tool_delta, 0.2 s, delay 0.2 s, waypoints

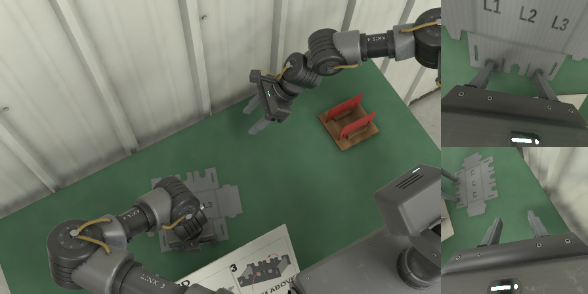R 17 1322 644, -59 78 -22, -20 12 97, 54. L -131 1411 348, 0 100 0, 99 0 16, 81. Camera 1423, -4 92 40, 100 5 0

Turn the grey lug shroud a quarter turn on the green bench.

R500500499 L509499502500500516490
